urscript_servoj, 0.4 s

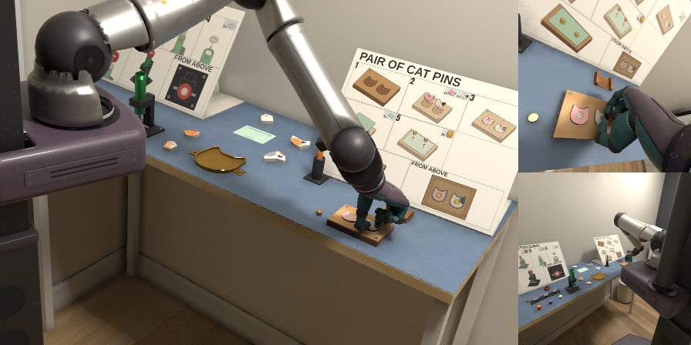R joints 0 75 -49 93 -57 -52 69, 561 -257 13, 3 0 -100, 100 -6 3, 8, tips 18 29 106, 18 61 108, 6 43 73, -10 40 65, -21 39 59. Torso joints 757. Base. Camera -332 -904 675, 59 66 -47, 78 -61 11
servoj([0.0032, 1.3028, -0.8525, 1.6237, -1.0006, -0.9162, 1.2128])
rq_move(234)
set_thumb([0.018, 0.029, 0.106])
set_index([0.018, 0.061, 0.108])
set_middle([0.006, 0.043, 0.073])
set_ring([-0.010, 0.040, 0.065])
set_little([-0.021, 0.039, 0.059])
set_torso([0.757])
set_base([0.000, 0.000, 0.0000])

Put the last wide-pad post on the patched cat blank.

servoj([-0.0107, 1.2383, -0.8800, 1.6527, -1.0651, -0.9223, 1.2502])
rq_move(236)
set_thumb([0.018, 0.030, 0.106])
set_index([0.018, 0.060, 0.108])
set_middle([0.006, 0.044, 0.073])
set_ring([-0.010, 0.040, 0.064])
